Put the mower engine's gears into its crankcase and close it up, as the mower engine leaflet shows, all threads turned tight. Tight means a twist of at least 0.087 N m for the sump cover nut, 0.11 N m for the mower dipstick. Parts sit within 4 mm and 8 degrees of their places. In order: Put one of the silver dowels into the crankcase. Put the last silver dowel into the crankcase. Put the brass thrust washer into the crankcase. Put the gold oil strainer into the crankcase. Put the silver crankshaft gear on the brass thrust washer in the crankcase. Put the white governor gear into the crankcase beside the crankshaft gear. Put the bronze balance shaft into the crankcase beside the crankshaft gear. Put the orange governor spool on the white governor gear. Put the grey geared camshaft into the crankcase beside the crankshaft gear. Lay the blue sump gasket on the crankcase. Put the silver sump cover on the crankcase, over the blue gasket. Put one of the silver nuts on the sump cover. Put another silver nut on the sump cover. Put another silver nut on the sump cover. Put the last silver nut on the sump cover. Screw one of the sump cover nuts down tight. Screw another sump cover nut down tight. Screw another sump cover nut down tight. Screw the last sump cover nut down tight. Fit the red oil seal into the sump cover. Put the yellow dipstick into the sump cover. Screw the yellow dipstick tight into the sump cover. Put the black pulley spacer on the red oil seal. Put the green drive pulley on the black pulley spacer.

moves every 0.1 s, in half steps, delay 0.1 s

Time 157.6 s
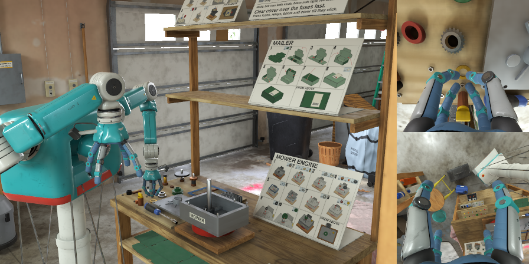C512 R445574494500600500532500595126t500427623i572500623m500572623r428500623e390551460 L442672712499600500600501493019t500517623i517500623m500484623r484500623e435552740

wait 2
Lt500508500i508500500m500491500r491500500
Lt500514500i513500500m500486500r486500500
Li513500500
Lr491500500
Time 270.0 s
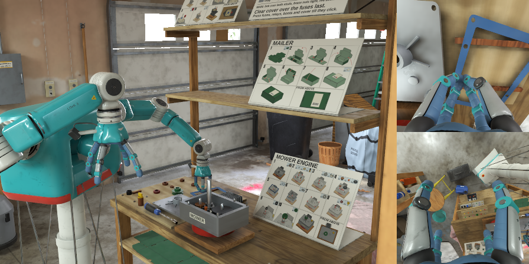C512 R445574494500600500532500595126t500427623i572500623m500572623r428500623e389550460 L503668711499600500502500600000t500506625i508500624m500494624r492500625e449572734

Lt500494497
Lm500506497
Lt500495498i496500498m500505498r507500497
Lt500513504i513500504m500487505r489500503
Lt500550505i545500506m500450506r450500505
Lt500582489i578500492m500415488r423500492
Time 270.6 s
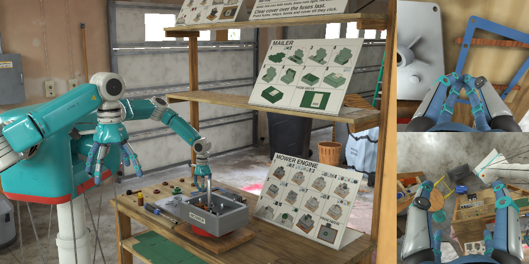C512 R445574494500600500532500595126t500427623i572500623m500572623r428500623e389550460 L503667711500600500502500600008t500511626i512500625m500490625r489500626e449571735

Lt500581476i582500477m500414473r418500476
Lt500555470m500442471r440500468
Li530500478m500470476
Lt500511489i516500485m500487487r483500484
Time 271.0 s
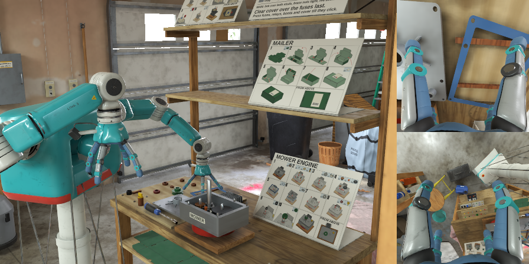C512 R445574494500600500532500595126t500427623i572500623m500572623r428500623e389550460 L503667711500600500502500600126t500599606i594500610m500403608r407500611e449571735

Lm500494493
L502498502500506500500t500499501i500500499m500506505r501500501
L513500502500526500500t500489508i488500509m500513510r513500510
L522500499500546500500t500489509i490500509m500510509r512500510
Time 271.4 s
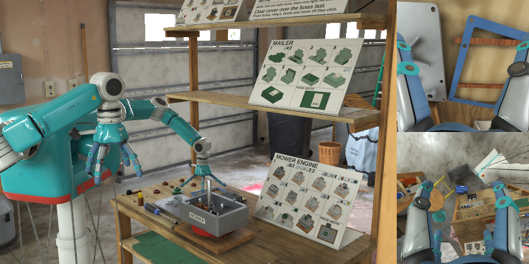C512 R445574494500600500532500595126t500427623i572500623m500572623r428500623e389550460 L504667711500600500506500600126t500603601i601500603m500399604r398500602e449571734

L527498501500554500500t500493505i491500506m500507505r511500508
L525498501500556500500i490500507m500509506r510500507
L521500502502558500500t500504495i494500504r505500503
L518500500500558498500t500495502i496500502m500502501
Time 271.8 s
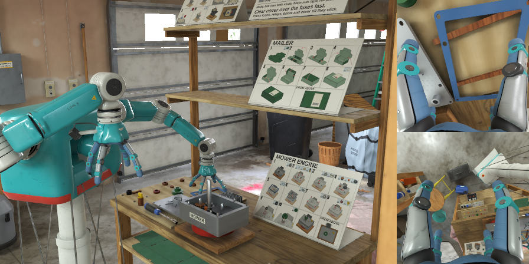C512 R445574494500600500532500595126t500427623i572500623m500572623r428500623e389550460 L509667711499600500545500589126t500593610i589500613m500411613r412500613e452574732

L518500500500558498500t500492505i496500502m500502500r503500502
L518498500500558500500t500494505m500502501
L516498501500558500500t500495504
L516498501500558500500t500499500i498500501m500504502r503500501
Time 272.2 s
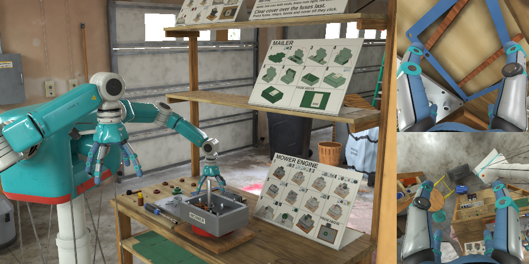C512 R445574494500600500532500595126t500427623i572500623m500572623r428500623e389550460 L513668711499600500579501561126t500586615i584500616m500415615r415500616e454577730

L518500500500558498500t500492504i487500506m500513506r513500506
L518500500500558498500t500499501i500500501m500501500r501500500
L519500502502558500500m500498499r498500499
L518502500502558500500i506500497
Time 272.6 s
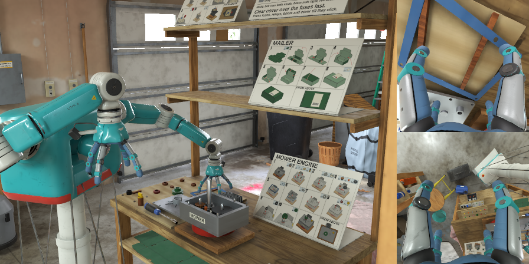C512 R445574494500600500532500595126t500427623i572500623m500572623r428500623e389550460 L518668711500600500598500521126t500582617i579500619m500422619r421500619e456579728

L518510500500558500500
L516516501500554500500i501500499
L510524500500540500500
L504526501500526498500m500499500
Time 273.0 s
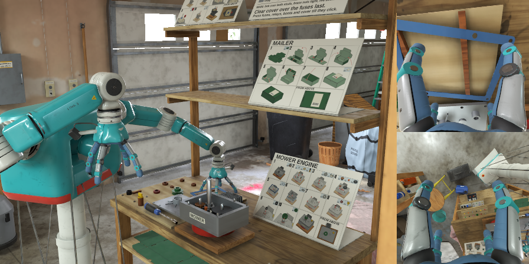C512 R445574494500600500532500595126t500427623i572500623m500572623r428500623e389550460 L521671711499600500598501480126t500584617i584500617m500417617r417500616e459582725

L500516502500514498500
L498504500500504500500
hold
hold
L498512500
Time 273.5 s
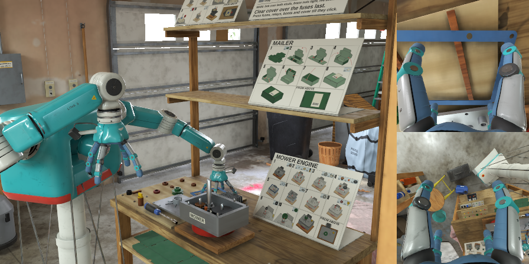C512 R445574494500600500532500595126t500427623i572500623m500572623r428500623e389550460 L522675711500600500596500472126t500584617i584500616m500416617r417500616e460585723

L498526498
L498530498
L500524500
L498512500
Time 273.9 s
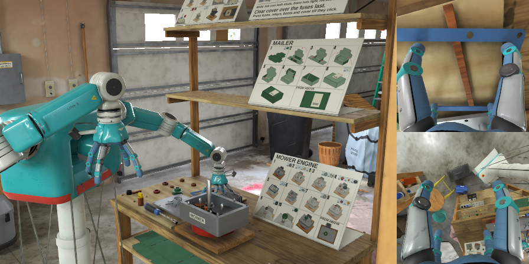C512 R445574494500600500532500595126t500427623i572500623m500572623r428500623e389550460 L522679711499600500596501472126t500584617i584500616m500416617r417500616e461588721

hold
hold
hold
Lt500507494i507500494m500493494r493500495
Lt500508493i509500493m500492493
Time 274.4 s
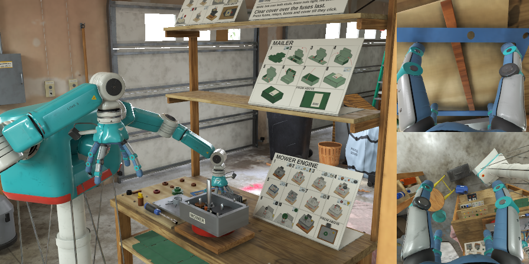C512 R445574494500600500532500595126t500427623i572500623m500572623r428500623e389550460 L522681711500600500596500472126t500584616i584500616m500416616r417500616e461589720

Li508500494m500492493
Lt500503497i504500497m500496496r496500497
Li504500497m500495497r495500497
Lt500504498i505500497m500494497r494500497
Lm500494496r493500496
Lt500505497i506500496m500493495r493500495
Lm500492495r492500494
Li507500495m500492494r491500493
Lt500506496m500491494r491500493
Li508500494m500491493r490500492
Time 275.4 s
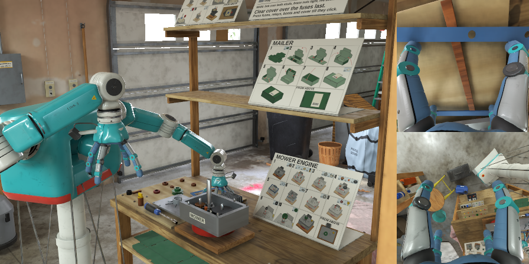C512 R445574494500600500532500595126t500427623i572500623m500572623r428500623e389550460 L522681711499600500596501472126t500588613i588500613m500413614r413500614e461589720

Lt500507495i509500493m500490492r489500491
L500494500
L500488500t500507494i510500492m500489491r488500490
L498480500t500508494m500488491r487500490
L498474500t500508493i511500491m500488490r487500489
L498472500m500487490r486500489
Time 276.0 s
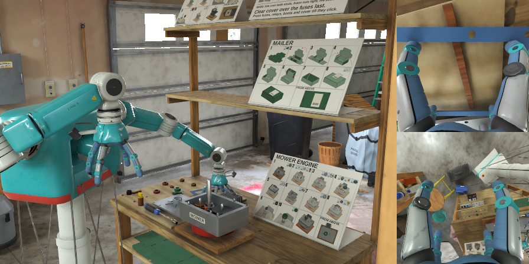C512 R445574494500600500532500595126t500427623i572500623m500572623r428500623e389550460 L522679711500600500596500472126t500588613i588500613m500412614r413500614e461588721

L500474500t500509493i512500491m500487489r485500488
L500480500t500509493i512500491r485500488
Lt500510493i513500490m500486488r484500487
Lt500510492i513500489m500485487
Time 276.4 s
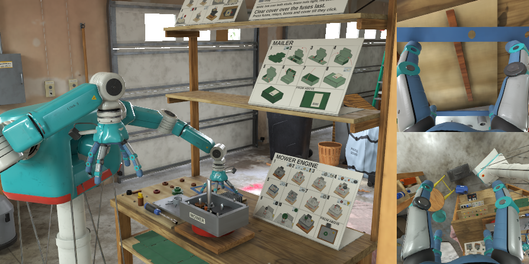C512 R445574494500600500532500595126t500427623i572500623m500572623r428500623e389550460 L522674711500600500596500472126t500588612i588500614m500412614r413500614e460585723

Li514500488r483500486
Lt500511491m500484486r482500485
L495488497i515500487m500484486r482500484
L492470489m500483485r482500482
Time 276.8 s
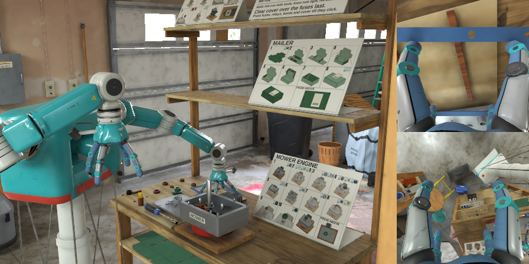C512 R445574494500600500532500595126t500427623i572500623m500572623r428500623e389550460 L522674711500600500596500472126t500588612i588500614m500412615r412500616e460585723

L488450482500498500500t500504497i505500496m500490490
L485432475t500490507i487500508m500510508r504500504
L481416469500496500500t500498501i497500502m500498497r498500498
L481410465t500497502m500506504r507500506
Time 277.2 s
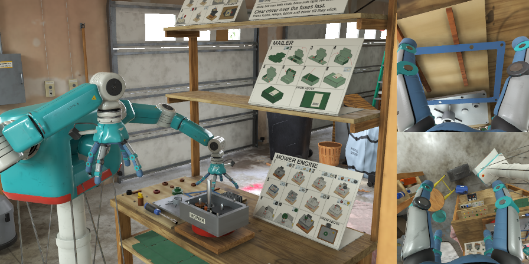C512 R445574494500600500532500595126t500427623i572500623m500572623r428500623e389550460 L519662706500600500596500473126t500592610i590500612m500404608r400500605e459578727

L483410457500496502500t500500501i503500498m500501500r507500505
L489416445500494502500t500499502r509500506
L495422436500494500500m500500498r504500502
L501432426500494500500t500499500m500498497r502500501
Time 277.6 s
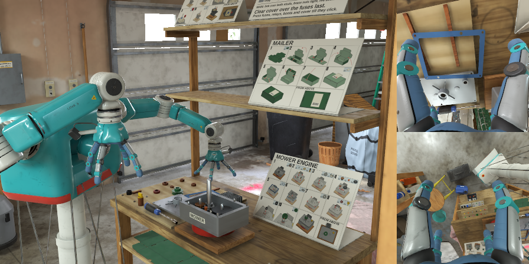C512 R445574494500600500532500595126t500427623i572500623m500572623r428500623e389550460 L517644695500600501597501477126t500591611i590500612m500409613r408500611e457568729

L506440419500494500500t500495503i493500504m500492493r505500504
L507442417500494500500t500499500i500500499m500501499r501500500
L509442416498494500500i501500500
L507444417498494500500t500502498i503500498r498500498
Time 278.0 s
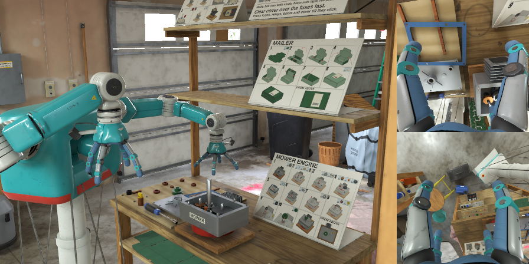C512 R445574494500600500532500595126t500427623i572500623m500572623r428500623e389550460 L519631678500600501598500482126t500589613i588500613m500406610r411500613e463566724

L505448415500494500500i502500499
L504454411500494500500
L499464406500494500500
L494478403500494500500
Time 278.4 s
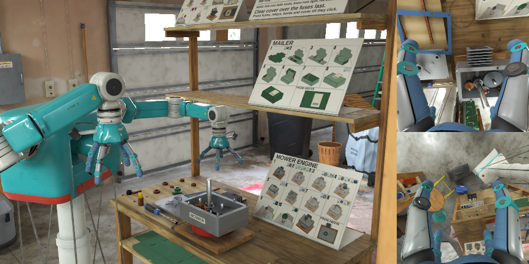C512 R445574494500600500532500595126t500427623i572500623m500572623r428500623e389550460 L521620658500600500599500486126t500590611i590500612m500411612r410500612e472567714

L492488402500494500500e539504433
L490496400500494500500
L488502402
L487512405500496500500
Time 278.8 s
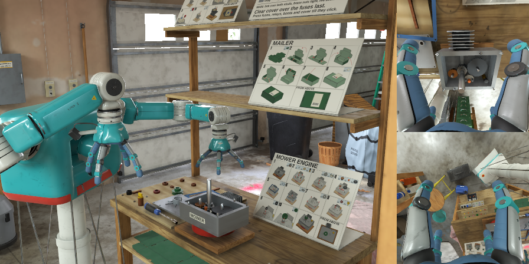C512 R445574494500600500532500595126t500427623i572500623m500572623r428500623e389550460 L520619636499600501600501491126t500590611i590500612m500411612r410500612e481568700

L488534421
L491564449498498498500
L495582475
L496584491
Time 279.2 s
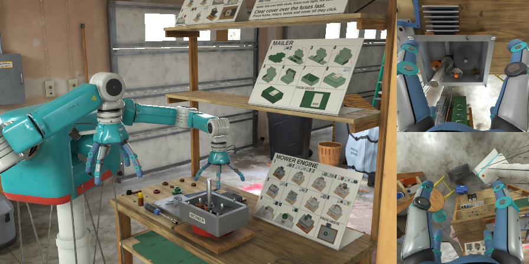C512 R445574494500600500532500595126t500427623i572500623m500572623r428500623e389550460 L518630621500600500600501492126t500590611i590500612m500411612r410500612e486574686

L496572499500500500500
L496552501
L496532501
hold
